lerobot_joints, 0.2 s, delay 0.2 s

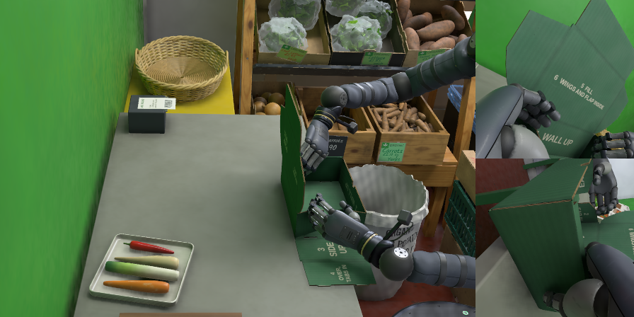R joints 31 40 -38 101 69 -50 -76, 575 -138 38, 63 8 -77, -7 100 4, 7, tips 17 48 123, 21 74 125, 4 68 126, -13 68 121, -28 71 109. L joints 5 14 -3 92 107 -48 -17, 538 100 91, 8 -99 -12, -94 -3 -33, 50, tips 18 -16 125, 21 -80 125, 4 -80 125, -11 -85 122, -28 -83 109. Torso joints 717. Base. Camera 895 1300 954, -9 -85 -52, -100 7 5
{"right_j1.pos": 30.7, "right_j2.pos": 40.1, "right_j3.pos": -38.4, "right_j4.pos": 100.8, "right_j5.pos": 69.5, "right_j6.pos": -49.6, "right_j7.pos": -76.2, "right_grip.pos": 8, "right_thumb_x.pos": 16.9, "right_thumb_y.pos": 48.3, "right_thumb_z.pos": 123.5, "right_index_x.pos": 20.7, "right_index_y.pos": 73.8, "right_index_z.pos": 125.3, "right_middle_x.pos": 4.3, "right_middle_y.pos": 67.6, "right_middle_z.pos": 126.1, "right_ring_x.pos": -12.8, "right_ring_y.pos": 68.0, "right_ring_z.pos": 121.3, "right_little_x.pos": -28.0, "right_little_y.pos": 71.2, "right_little_z.pos": 109.4, "left_j1.pos": 5.5, "left_j2.pos": 13.6, "left_j3.pos": -2.5, "left_j4.pos": 91.6, "left_j5.pos": 106.5, "left_j6.pos": -47.7, "left_j7.pos": -16.8, "left_grip.pos": 52, "left_thumb_x.pos": 17.9, "left_thumb_y.pos": -15.7, "left_thumb_z.pos": 124.6, "left_index_x.pos": 21.2, "left_index_y.pos": -80.4, "left_index_z.pos": 125.3, "left_middle_x.pos": 4.2, "left_middle_y.pos": -80.4, "left_middle_z.pos": 124.9, "left_ring_x.pos": -10.5, "left_ring_y.pos": -84.9, "left_ring_z.pos": 121.6, "left_little_x.pos": -27.5, "left_little_y.pos": -83.3, "left_little_z.pos": 109.1, "t1.pos": 716.8, "forward.pos": 0.0, "left.pos": 0.0, "turn_left.pos": 0.0}

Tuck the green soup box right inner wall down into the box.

{"right_j1.pos": 27.0, "right_j2.pos": 40.3, "right_j3.pos": -38.4, "right_j4.pos": 101.7, "right_j5.pos": 66.3, "right_j6.pos": -43.1, "right_j7.pos": -78.9, "right_grip.pos": 0, "right_thumb_x.pos": 16.1, "right_thumb_y.pos": 54.5, "right_thumb_z.pos": 120.7, "right_index_x.pos": 20.6, "right_index_y.pos": 76.7, "right_index_z.pos": 125.2, "right_middle_x.pos": 4.5, "right_middle_y.pos": 61.8, "right_middle_z.pos": 123.8, "right_ring_x.pos": -12.8, "right_ring_y.pos": 67.0, "right_ring_z.pos": 120.3, "right_little_x.pos": -28.1, "right_little_y.pos": 71.0, "right_little_z.pos": 109.4, "left_j1.pos": 5.8, "left_j2.pos": 13.4, "left_j3.pos": -2.6, "left_j4.pos": 90.4, "left_j5.pos": 106.6, "left_j6.pos": -48.0, "left_j7.pos": -17.1, "left_grip.pos": 54, "left_thumb_x.pos": 15.0, "left_thumb_y.pos": -14.3, "left_thumb_z.pos": 124.4, "left_index_x.pos": 21.2, "left_index_y.pos": -80.6, "left_index_z.pos": 125.3, "left_middle_x.pos": 4.2, "left_middle_y.pos": -79.7, "left_middle_z.pos": 124.9, "left_ring_x.pos": -12.2, "left_ring_y.pos": -81.2, "left_ring_z.pos": 121.2, "left_little_x.pos": -27.2, "left_little_y.pos": -83.0, "left_little_z.pos": 109.3, "t1.pos": 716.4, "forward.pos": 0.0, "left.pos": 0.0, "turn_left.pos": 0.0}
